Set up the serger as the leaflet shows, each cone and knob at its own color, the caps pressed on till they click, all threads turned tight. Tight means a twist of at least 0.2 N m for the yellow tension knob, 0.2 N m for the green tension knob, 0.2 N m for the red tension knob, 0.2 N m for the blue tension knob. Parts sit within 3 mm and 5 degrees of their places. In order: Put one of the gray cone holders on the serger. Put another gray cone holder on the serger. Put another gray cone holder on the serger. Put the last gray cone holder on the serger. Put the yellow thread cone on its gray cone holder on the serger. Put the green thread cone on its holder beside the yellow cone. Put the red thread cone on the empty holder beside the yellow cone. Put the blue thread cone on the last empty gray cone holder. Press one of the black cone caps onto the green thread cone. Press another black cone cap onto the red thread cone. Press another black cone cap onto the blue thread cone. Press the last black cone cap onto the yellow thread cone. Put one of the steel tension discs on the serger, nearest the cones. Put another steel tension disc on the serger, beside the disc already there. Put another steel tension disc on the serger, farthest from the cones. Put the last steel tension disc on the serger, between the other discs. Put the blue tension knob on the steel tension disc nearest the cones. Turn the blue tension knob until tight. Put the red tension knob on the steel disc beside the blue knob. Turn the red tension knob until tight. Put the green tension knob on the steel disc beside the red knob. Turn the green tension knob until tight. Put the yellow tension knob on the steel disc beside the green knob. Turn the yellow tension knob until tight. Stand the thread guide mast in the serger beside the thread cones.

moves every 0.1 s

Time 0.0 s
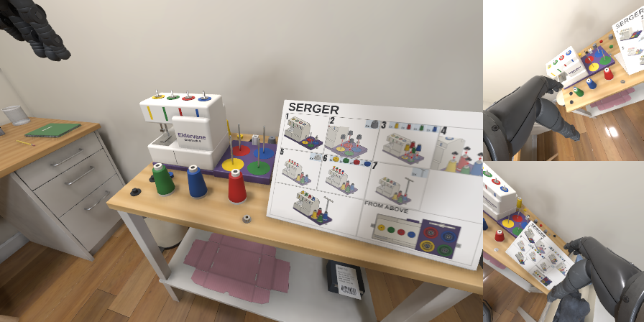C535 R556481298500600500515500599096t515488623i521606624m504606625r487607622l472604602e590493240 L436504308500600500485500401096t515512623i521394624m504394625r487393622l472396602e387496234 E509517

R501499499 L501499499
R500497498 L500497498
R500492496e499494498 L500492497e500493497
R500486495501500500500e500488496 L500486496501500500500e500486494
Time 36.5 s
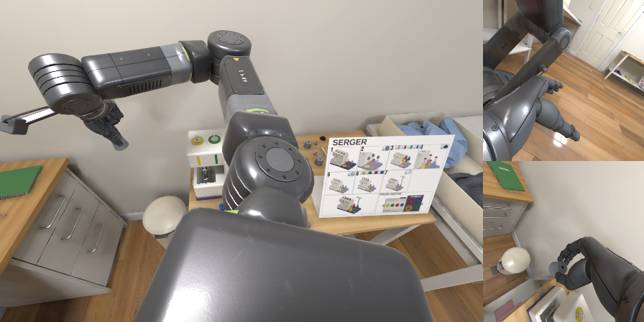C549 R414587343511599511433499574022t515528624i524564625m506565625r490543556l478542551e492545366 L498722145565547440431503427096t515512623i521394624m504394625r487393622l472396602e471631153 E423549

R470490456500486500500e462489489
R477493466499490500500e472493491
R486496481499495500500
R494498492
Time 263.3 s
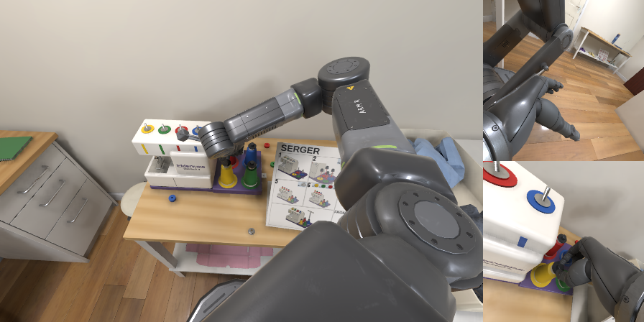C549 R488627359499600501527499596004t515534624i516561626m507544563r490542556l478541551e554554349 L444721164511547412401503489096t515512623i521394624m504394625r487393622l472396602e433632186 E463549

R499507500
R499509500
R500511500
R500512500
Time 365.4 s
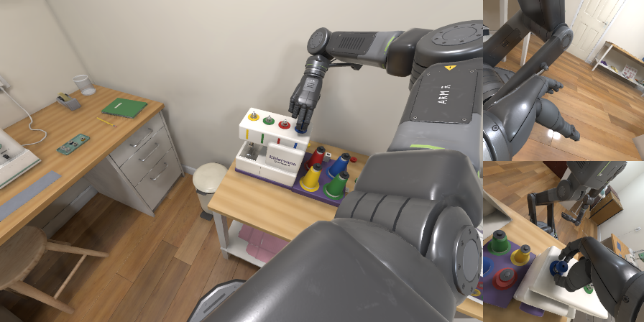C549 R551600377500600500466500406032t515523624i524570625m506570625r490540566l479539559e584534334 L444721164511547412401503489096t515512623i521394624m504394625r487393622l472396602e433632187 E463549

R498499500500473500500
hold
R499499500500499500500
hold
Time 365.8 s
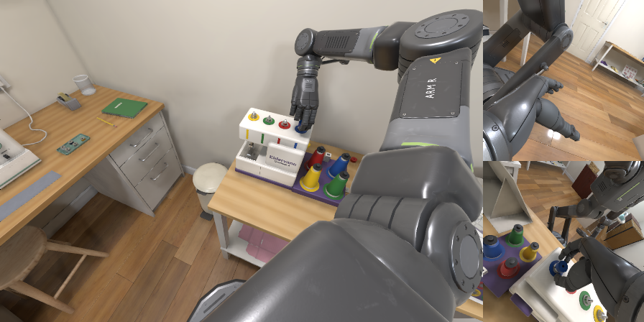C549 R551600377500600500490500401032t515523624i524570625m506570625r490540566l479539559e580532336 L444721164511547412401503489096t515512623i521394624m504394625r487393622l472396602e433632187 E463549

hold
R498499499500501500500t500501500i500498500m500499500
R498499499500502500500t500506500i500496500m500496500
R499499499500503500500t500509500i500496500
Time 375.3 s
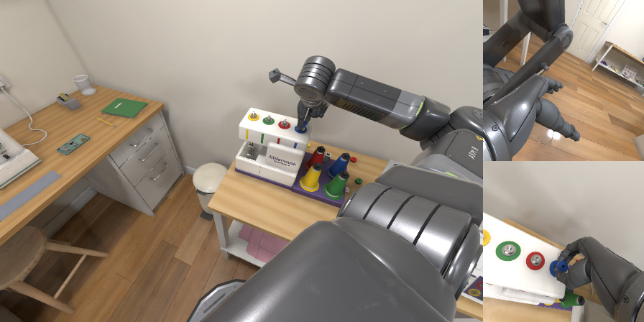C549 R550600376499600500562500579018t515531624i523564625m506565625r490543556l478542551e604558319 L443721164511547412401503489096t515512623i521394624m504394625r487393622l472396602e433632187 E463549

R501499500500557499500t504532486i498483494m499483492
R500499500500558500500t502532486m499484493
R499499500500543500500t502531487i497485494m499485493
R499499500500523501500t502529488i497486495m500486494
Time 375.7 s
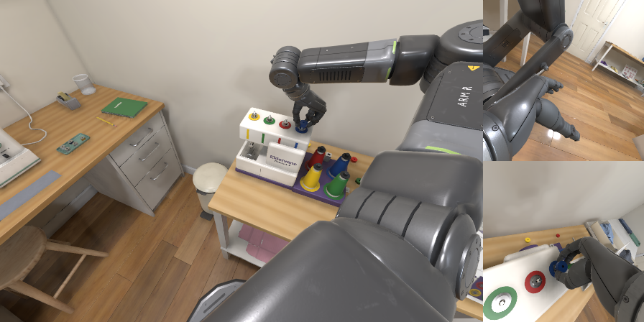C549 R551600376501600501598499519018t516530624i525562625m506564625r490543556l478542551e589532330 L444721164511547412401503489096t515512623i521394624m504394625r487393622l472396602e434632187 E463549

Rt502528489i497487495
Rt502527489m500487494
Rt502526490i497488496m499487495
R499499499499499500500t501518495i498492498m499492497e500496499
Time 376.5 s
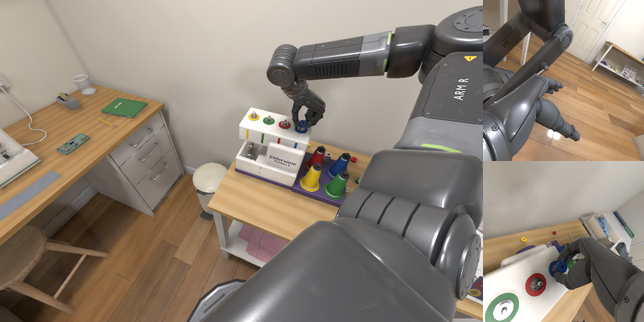C549 R550600376501600500599499515023t516527624i525564625m507565626r490543556l478542551e587529331 L444721164511547412401503489096t515512623i521394624m504394625r487393622l472396602e433632187 E463549

R499500499500472501500t500498500i500502500m500502500
R500500499499456500500t499495500i500505500m500505500r500499502l500499501e541540478
R499500499500451500500m500504500r500500504l500499503
R498500499500455500500i499503500r500499504l500499503e536588474
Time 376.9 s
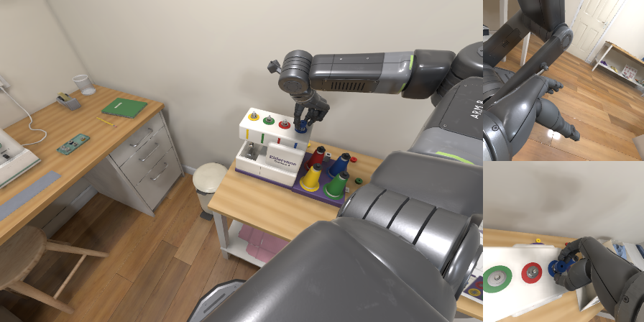C549 R551600376500600500581500559031t515523624i525569625m507570625r490542558l478541552e599542324 L444721164511547412401503489096t515512623i521394624m504394625r487393622l472396602e433632187 E463549

R496500500500455500500t500499500i499501500r500497505l501498506e525596470
R498500500500453500500t500501500r500497504e515590464
R501499500501449500500t500501500r500499505l500500503
R502499500501446499500r500500502l500500502
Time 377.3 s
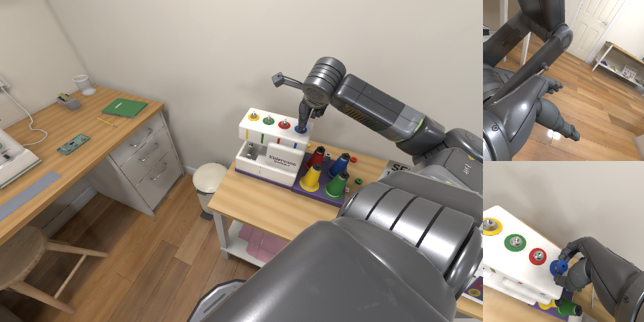C549 R550600376499600499530501595032t515523624i524570625m507571626r490540564l479539558e606576311 L443721165511547412401502489096t515512623i521394624m504394625r487393622l472396602e433632188 E463549

R501500500501443499500r500500502
R500500501500442499500r500500501
R500500501500442500500
R500499501500441500500
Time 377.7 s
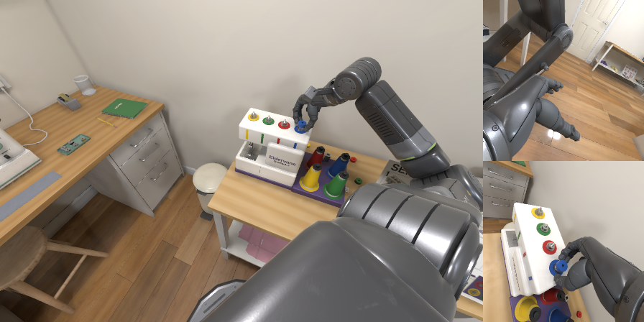C549 R550600376500600499455501590032t515523624i524570625m507571626r490540566l478539559e606587302 L443721165511547412401502489096t515512623i521394624m504394625r487393622l472396602e432632188 E463549

R500499501500441500500
R499499501501441500500
R498499501501442500500
R498499501500441500500
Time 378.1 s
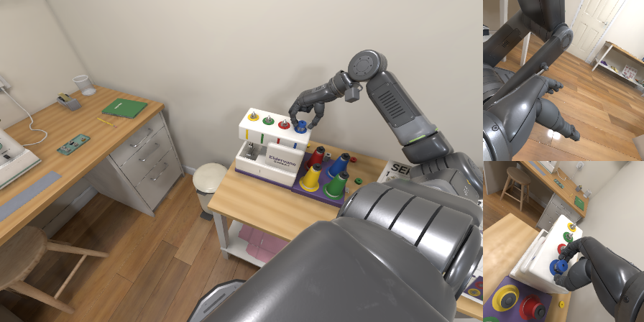C549 R551601376500600500405500531032t515523624i524570625m507571626r490540566l478539559e605581308 L443721165511547412401503489096t515512623i521394624m504394625r487393622l472396602e432632188 E463549

R498499501500443500500e495445533
R498498501500448500500
R499498500500454500500
R500498500500456500500e474414529
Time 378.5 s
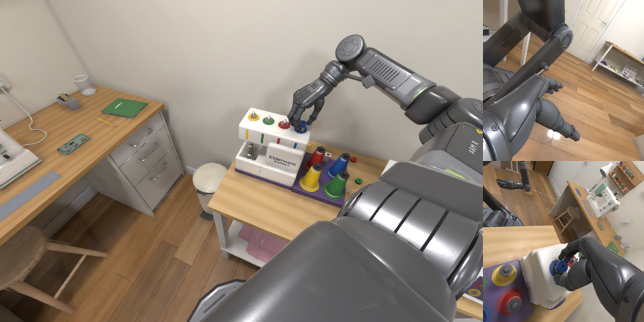C549 R551600376501600500408501462032t515523624i524570625m507571626r490540566l478539559e603555320 L443721164511547412401503489096t515512623i521394624m504394625r487393622l472396602e432632187 E463549

R500499501500455500500
R496500501499451501500
R496499502500447501500m499499500
R496499501500449501500
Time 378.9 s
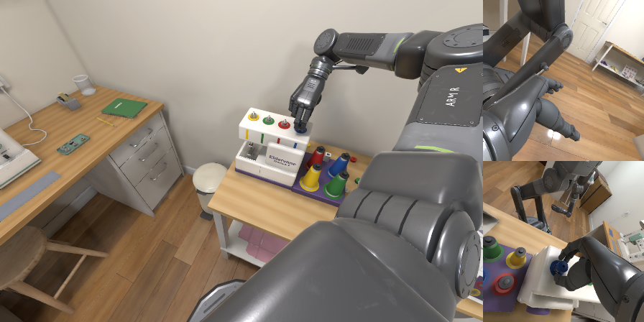C549 R551600377500600500449500414032t515523624i524570625m507571626r490540566l478539559e587534332 L443721164511547412401503489096t515512623i521394624m504394625r487393622l472396602e433632187 E463549

R497499500500466500500
R498499499499486500500
hold
hold
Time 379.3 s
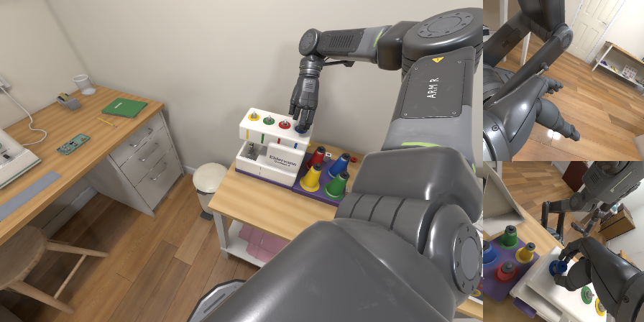C549 R551600377500600500477500403032t515523624i524570625m506570626r490540566l478539559e581532336 L444721164511547412401503489096t515512623i521394624m504394625r487393622l472396602e433632187 E463549

hold
hold
R499499500500501500500t500504500i500497500m500496500
R499499500501502500500t500505500i500495500m500495500
R499499500501503500500t500505500m500494500
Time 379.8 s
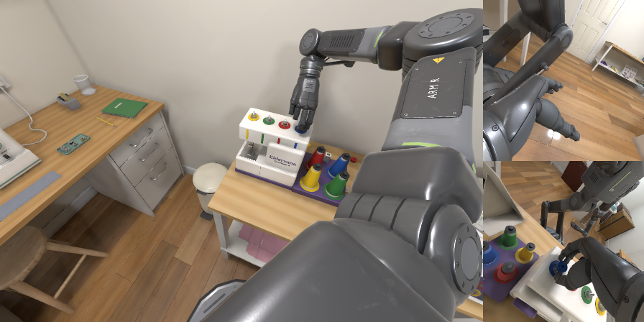C549 R551600377500600500476500403026t515526624i524567625m506567626r490540566l478539559e581532335 L444721164511547412401503489096t515512623i521394624m504394625r487393622l472396602e433632187 E463549

R499499499500503500500t500505500i500495500m501494500
R499499500500503500500t500504500i500501500m500500499
R499500500500506499500t500508498i499497499m500495498
R500500500500524499500t502525491i498489496m499488494r500501498l501500498
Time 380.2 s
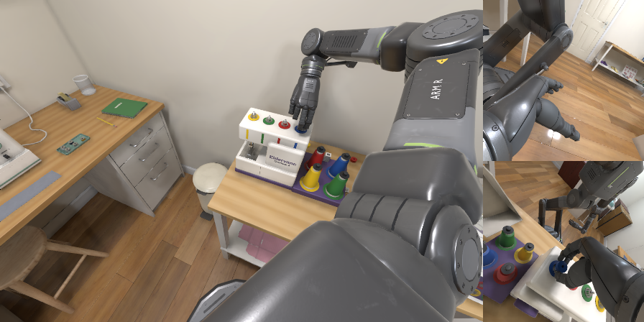C549 R551600377500600500471500404022t515529625i524566625m506566626r490540566l478539559e582532335 L444721164511547412401503489096t515512623i521394624m504394625r487393622l472396602e433632187 E463549

R500500500500544500500t505537482i497480493m499480490r500500497
R500499499500555500500t505537482m499480490r500500497l501500497
R500499499500555500500t504530486i498484494m500482492r500500497
R499499499500552500500t505533484i497482493m500480491r500500497l501500498e543580464
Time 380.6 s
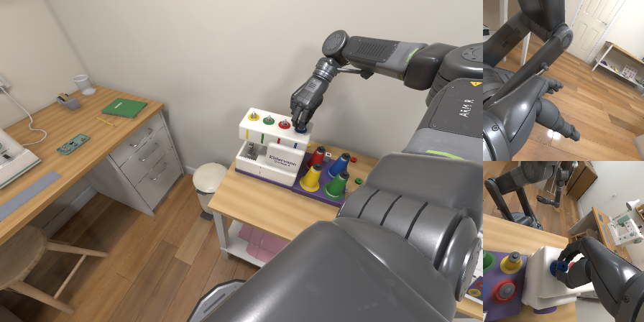C549 R551600376501600500420500440018t514532624i524564625m505565625r490540562l479539556e597542325 L444721164511547412401503489096t515512623i521394624m504394625r487393622l472396602e433632187 E463549

R497499500500550500500t506535482i497480493m500478490r500500497l500500498
R498499500501552500500t506535483i497482493m499480490r500500497l500500498
R498499500500555500500t505533484i497483494m499481491l500500498e508566467
R499499500500560500500t504532485m499482492r500501497l500501498
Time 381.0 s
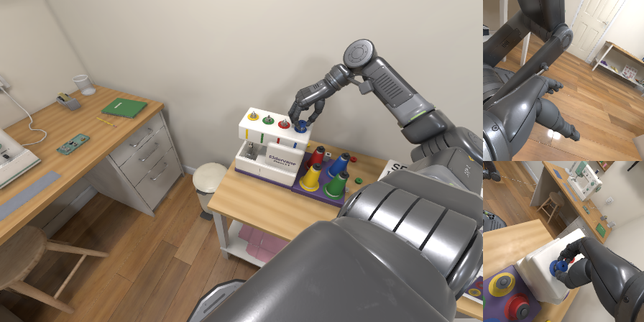C549 R550600376500600500400500506017t516532624i524564625m505564625r490540559l479539554e605575312 L443721164511547412401502489096t515512623i521394624m504394625r487393622l472396602e432632187 E463549

R499499500500560499500t502530487i498484494m501484493
R499499500500561499500t502529487l500501499
R499499501500561500500t502528488m501484493r499501499l500501499
R499499500500561500500t502527488i497485495m500484493
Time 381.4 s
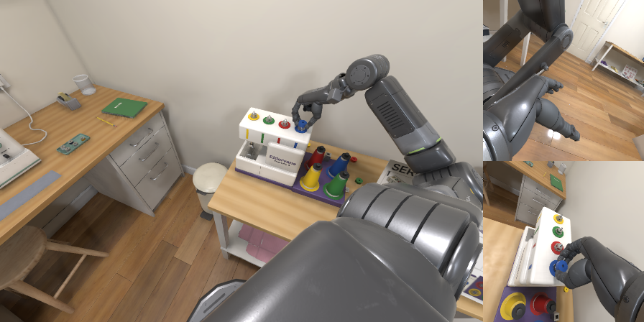C549 R551600376500600500436500577018t516531624i525564625m506564625r490541557l478541552e607585302 L443721165511547412401503489096t515512623i521394624m504394625r487393622l472396602e433632187 E463549

R499499500500561500500t502527489i497486495m499485493r499502499l500501499
R499499500500561500500t502526489
R498499501500560500500i497486495
R499499501500557499500e494451537
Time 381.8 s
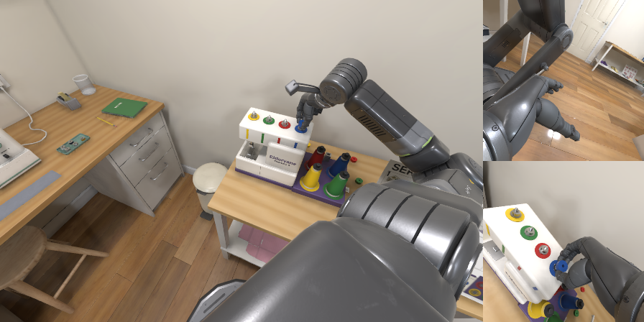C549 R550600376499600500512500599018t516531624i524564625m506564625r490543556l478542551e607580307 L444721164511547412401503489096t515512623i521394624m504394625r487393622l472396602e433632187 E463549

R499499501500548499500t502523491i498488496m500487494
R500499500500539500500t502520493i498490497m500488495
R500499500500535500500t503525490i498488496m500486494
R501499500499534500500t506529488i497486495m499484493
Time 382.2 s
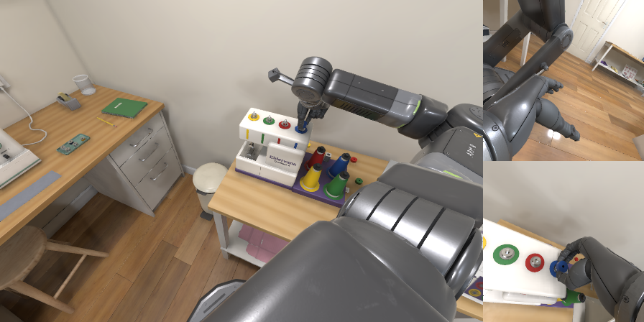C549 R550600376500600501564499577018t512531623i524563625m507565625r490543556l478542551e604558319 L444721164511547412401503489096t515512623i521394624m504394625r487393622l472396602e433632187 E463549

R501499499499534500500t507533486i497485495m498482492
R500499499499531500500t508534485
R500499499499520500500t509534485
Rt510533486
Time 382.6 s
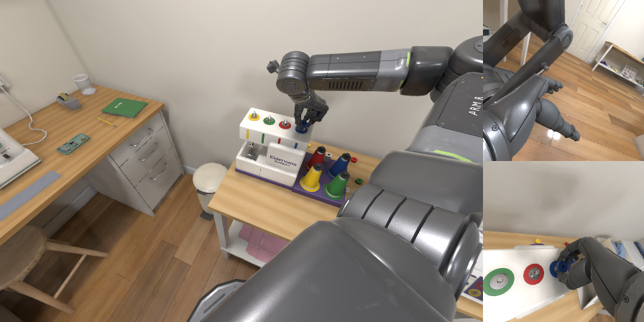C549 R551600376501600501588499548017t510531623i524562625m504564625r490543556l478542551e595536326 L444721164511547412401503489096t515512623i521394624m504394625r487393622l472396602e433632187 E463549

Rt512531487m501485493
Rt512530487i497487495
Rt512529488i497488495m501487494
R500499499t511527490i497489496
Rt511527490m500488495
Rt511526490
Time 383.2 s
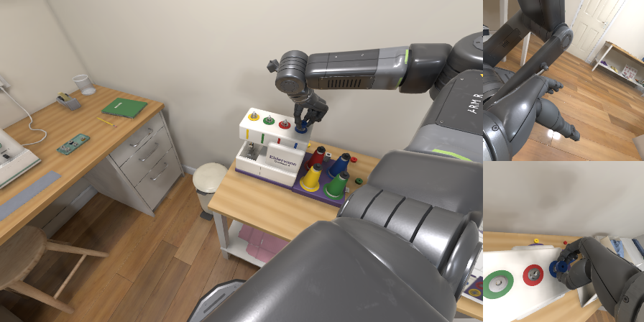C549 R550600376501600500588499547018t511530624i524563625m506563625r490543556l478542551e594535327 L444721164511547412401503489096t515512623i521394624m504394625r487393622l472396602e433632187 E463549

Rt512526490m499488495
hold
hold
R500499500500510501500
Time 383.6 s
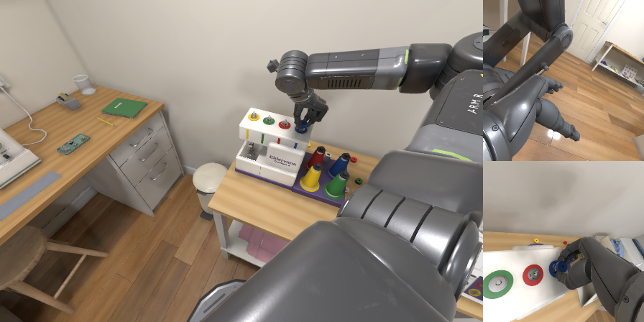C549 R550600376501600500588499547018t513530624i524563625m506563625r490543556l478542551e594535327 L444721164511547412401503489096t515512623i521394624m504394625r487393622l472396602e433632187 E463549

R500499500500524501500
R499499500499526500500
R499499500499516500500
Rt513527490
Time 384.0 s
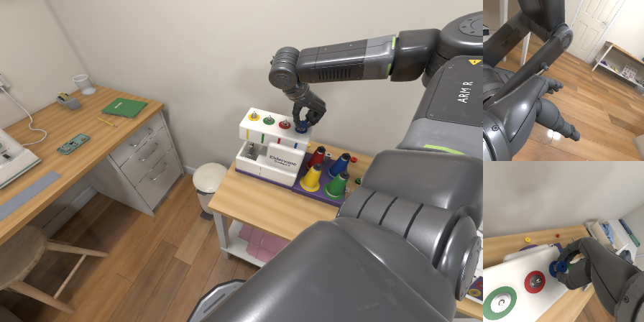C549 R551600376501600500597499523018t511530624i524563625m506563625r490543556l478542551e589530330 L444721164511547412401503489096t515512623i521394624m504394625r487393622l472396602e433632187 E463549

hold
Rt515527490m500489495
Rt514527490m500490496
Rm499491496
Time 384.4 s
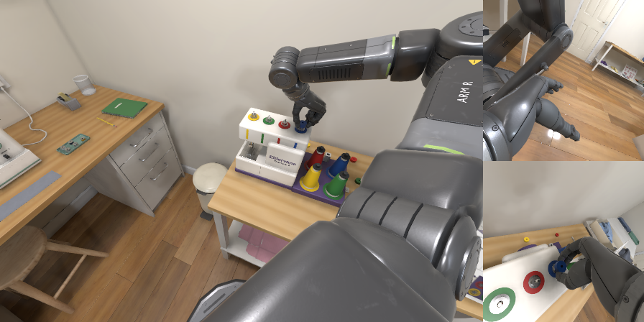C549 R551600376501600500597499522018t513529624i524563625m506562625r490543556l478542551e588530330 L444721165511547412401503489096t515512623i521394624m504394625r487393622l472396602e433632187 E463549

Rt513526490m499491496
hold
Rm500493497
Rt513528488i498486495
R498499502500505500500
R498500502500517500500
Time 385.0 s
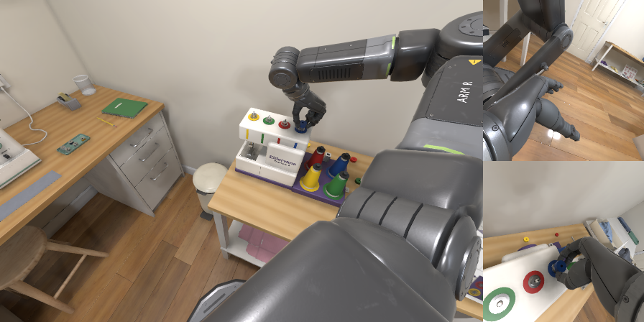C549 R551600376501600500598499521017t514530624i525564625m505561624r490543556l478542551e588530331 L444721165511547412401503489096t515512623i521394624m504394625r487393622l472396602e433632188 E463549

R499499503500527501500e477482509
R499499503500522501500
Rt510528488i496485494m500491496
R500500500t506529488i496485494m500488495
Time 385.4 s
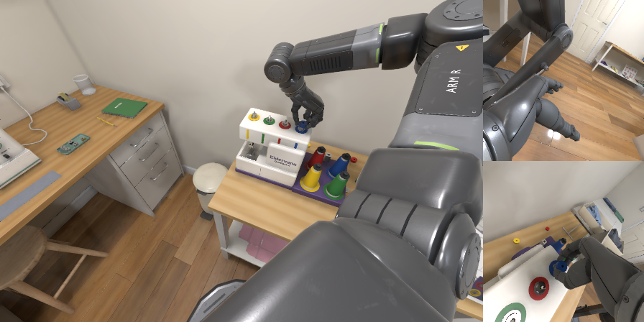C549 R551600376501600501600499496017t521531623i525563625m505563625r490543556l478542551e582525332 L444721164511547412401503489096t515512623i521394624m504394625r487393622l472396602e433632187 E463549

Rt504531486i496483493m500486494
Rt504533484m500485493
Rt504534484i497482493
hold
Rt504535484
Rt504534484
Rt503533485i497483494m501486494
Rt503530487i497485494m501487494
R500500499499501500500t501515495i498493498m501494498
R500500499499502500500t501500500i500500499m499500500
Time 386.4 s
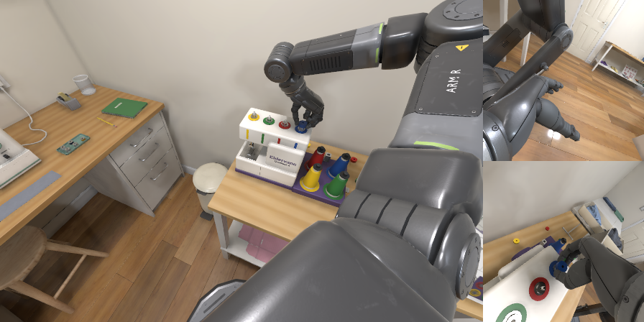C549 R550600376500600501600500496017t519530624i524563625m505563625r490543556l478542551e582525333 L444721164511547412401503489096t515512623i521394624m504394625r487393622l472396602e433632187 E463549

Rt500499500i500501500m499501500
Rt500499500i500502500m500502500
Rt500500499i500502500m500503500
Rt500499499i500503500m500504500
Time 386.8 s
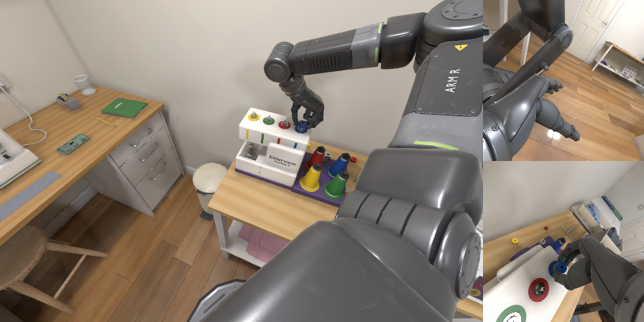C549 R551600376500600500600500494023t519527624i524565625m504565625r490543556l478542551e582525333 L444721164511547412401503489096t515512623i521394624m504394625r487393622l472396602e433632187 E463549

R499493500t498492500i500508500m500508500r500498503l500499501e499494498
R499483500500499500500t496491501i500507501m501507501r500498507l501498505e498485494
R507474507500495500500t496494501m502505501r500500505l500499504e502478488
R521471516500490500500t498499500m502502500r500500503l500499503e510482484
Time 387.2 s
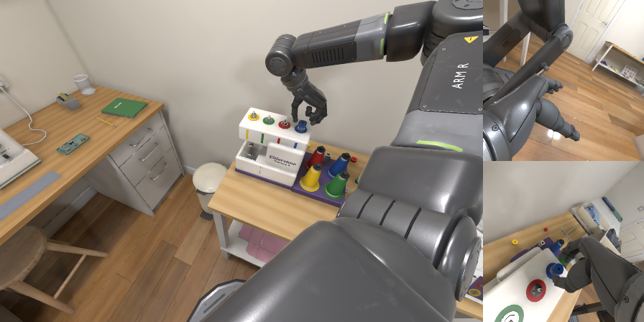C549 R552595377500600500600500497039t516519624i524573625m505573626r490541561l478540555e582520331 L444721164511547412401503489096t515512623i521394624m504394625r487393622l472396602e433632187 E463549

R535476526500486500500t499501500r500500502l500500502e520495483
R543486531500483500500e527508484
R547495532500481500500r500500502l501500502
R549499532500480499500r500500502
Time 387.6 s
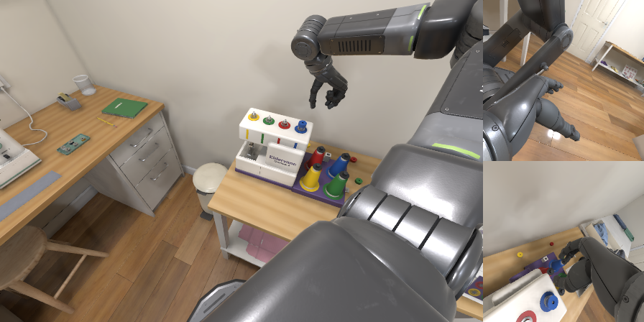C549 R567589388499600500598501518038t515520624i524573626m506573625r490541563l478540557e591522324 L443721165511547412401502489096t515512623i521394624m504394625r487393622l472396602e433632188 E463549

R550501527501480499500l501500502e529522482
R552501522501481499500r500500502e527517479
R554501514501485499500r500499501e524511477
R557501507501490499500
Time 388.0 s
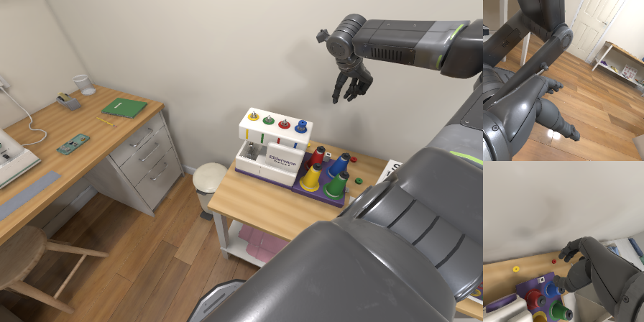C549 R588589396500600500591500542038t515520624i524573626m506573625r490541566l479540559e601528316 L443721164511547412401503489096t515512623i521394624m504394625r487393622l472396602e433632187 E463549

R557502500500495499500l500499501
R557500494
R556500489
R555500487
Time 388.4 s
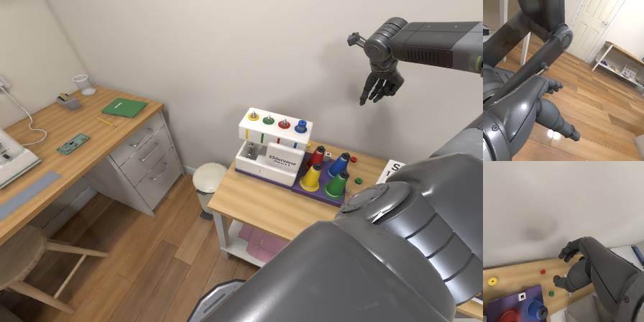C549 R611590395500600499589500546038t515520624i524573626m506573625r490540566l478539560e605524308 L443721164511547412401503489096t515512623i521394624m504394625r487393622l472396602e432632187 E463549

R548500489
R536500492
R519499496
R507498498
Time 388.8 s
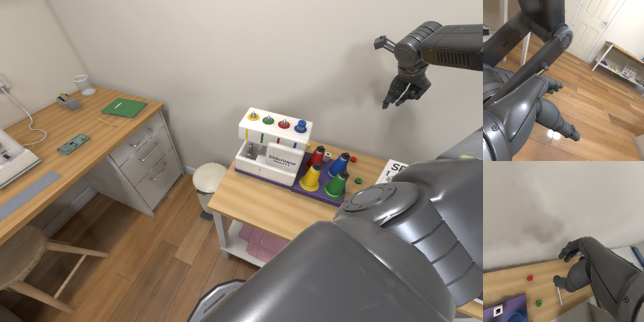C549 R626590391500600500589500546038t515520624i524573626m506573625r490540566l478539560e607522303 L443721165511547412401502489096t515512623i521394624m504394625r487393622l472396602e432632187 E463549

hold
R498499500500500500500
hold
hold
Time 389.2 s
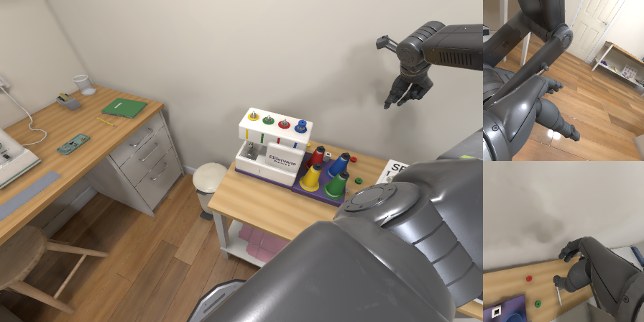C549 R627590391500600500589500546038t515520624i524573626m506573625r490540566l478539560e607522303 L443721165511547412401503489096t515512623i521394624m504394625r487393622l472396602e432632187 E463549

R499499499 B501499500
R499499496 B504499500
R500499494 B507498500
R501499492 B509497500
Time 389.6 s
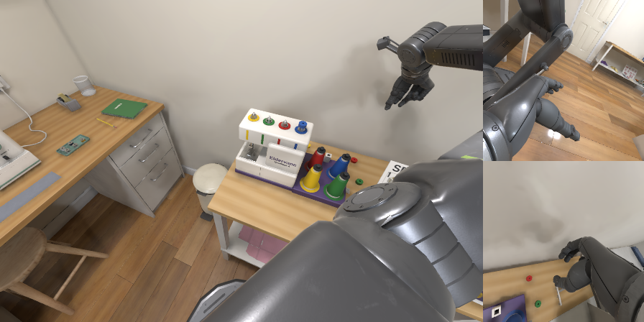C549 R627590390500600500589500546038t515520624i524573626m506573625r490540566l478539560e607522302 L443721165511547412401503489096t515512623i521394624m504394625r487393622l472396602e432632187 E463549

R502499490 B511496501
R504499487 B512496501
R503499485 B514495500
R504498484 B514495500
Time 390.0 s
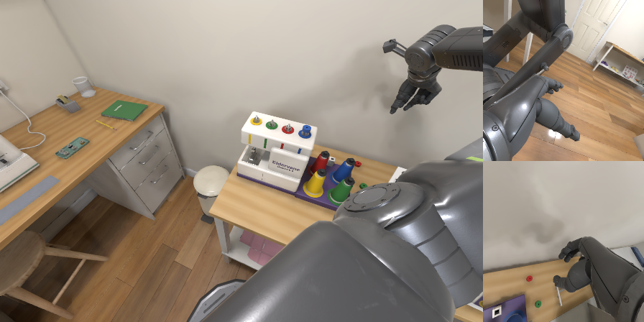C549 R629590384500600500589500546038t515520624i524573626m506573625r490540566l478539560e608519297 L443721165511547412401503489096t515512623i521394624m504394625r487393622l472396602e433632187 E463549

R504498484 B515495500
R504499484 B514495501
R503498485 B514495501
R503499487 B512495501
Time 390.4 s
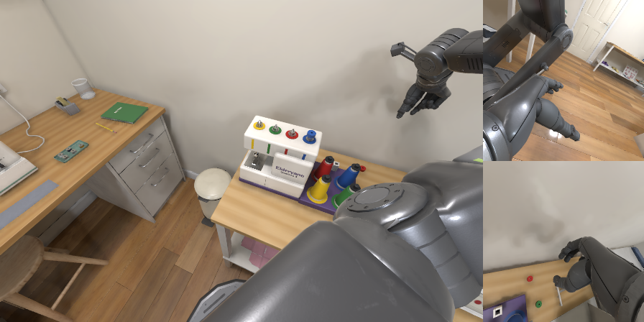C549 R631590378500600500589500546038t515520624i524573626m506573625r490540566l478539560e609516291 L443721165511547412401503489096t515512623i521394624m504394625r487393622l472396602e433632187 E463549

R503499488 B511496500
R502499490 B509497500
R501498492 B507498500
R500498494 B505498500
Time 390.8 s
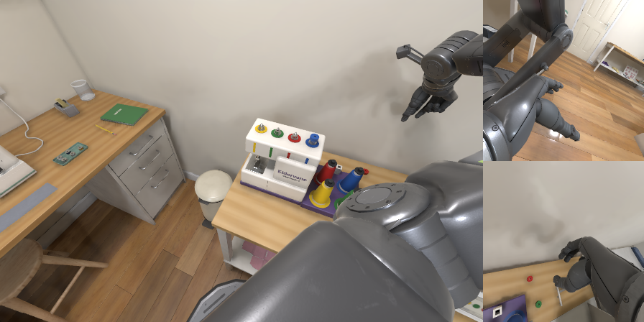C549 R632590374500600500589500546038t515520624i524573626m506573625r490540566l478539560e609514288 L443721164511547412401503489096t515512623i521394624m504394625r487393622l472396602e433632187 E463549

hold
hold
hold
hold
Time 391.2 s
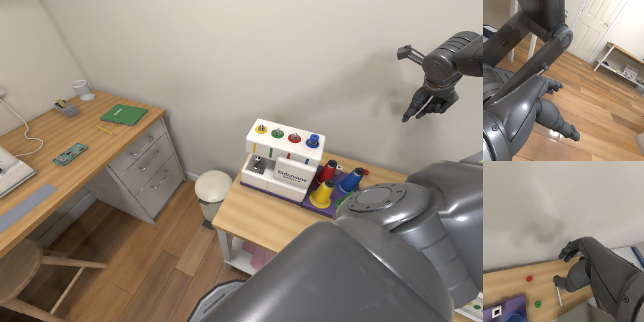C549 R633590374500600500589500546038t515520624i524573626m506573625r490540566l478539560e609514288 L443721165511547412401502489096t515512623i521394624m504394625r487393622l472396602e432632187 E463549

hold
hold
hold
hold
R499508500
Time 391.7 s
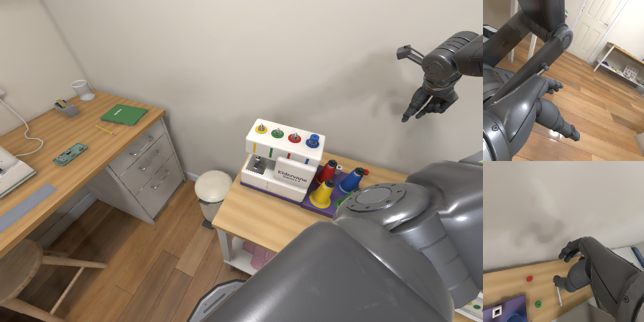C549 R633590374500600500589500546038t515520624i524573626m506573625r490540566l478539560e609514288 L443721165511547412401503489096t515512623i521394624m504394625r487393622l472396602e432632187 E463549

R498520500
R498537500500499500500
R498548500
R498554500500499500500
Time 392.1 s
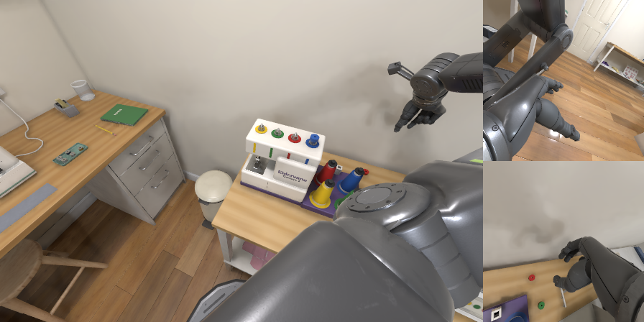C549 R633603374500600500589500546038t515520624i524573626m506573625r490540566l478539560e610518292 L443721165511547412401503489096t515512623i521394624m504394625r487393622l472396602e432632187 E463549

R498555500500499500500
R499555500
R499556500500499500500
R499555500
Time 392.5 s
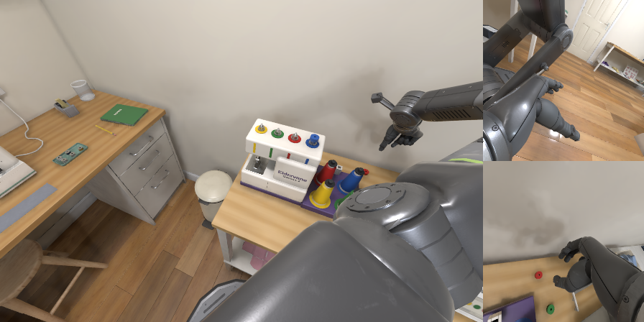C549 R633626374499600500588501547038t515520624i524573626m506573625r490540566l478539560e611528300 L443721165511547412401503489096t515512623i521394624m504394625r487393622l472396602e432632187 E463549

R498554500501499499500
R498555500501499499500
R498553500
R499542500500499500500
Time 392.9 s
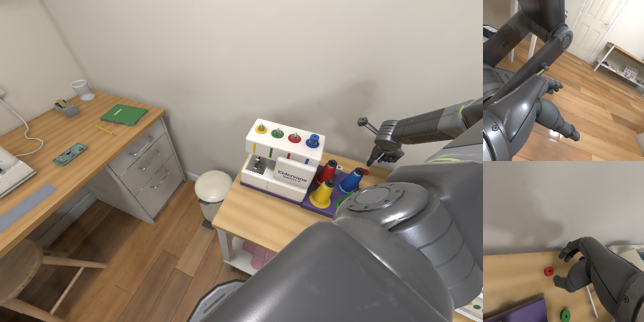C549 R632648374500600500587500549038t515520624i524573626m506573625r490540566l478539560e609540309 L443721165511547412401503489096t515512623i521394624m504394625r487393622l472396602e432632187 E463549

R499528500
R499514500
hold
hold
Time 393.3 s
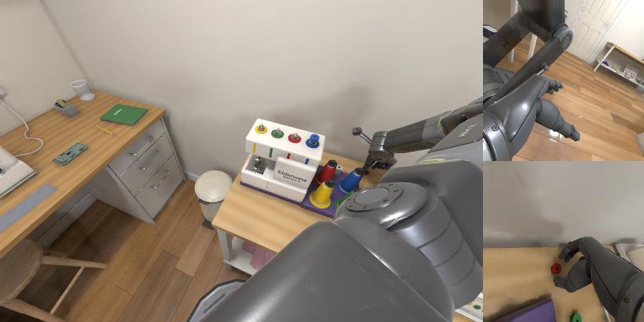C549 R632656374500600500587500549038t515520624i524573626m506573625r490540566l478539560e608546313 L443721164511547412401503489096t515512623i521394624m504394625r487393622l472396602e432632187 E463549

hold
R499498500
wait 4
R500498500
hold
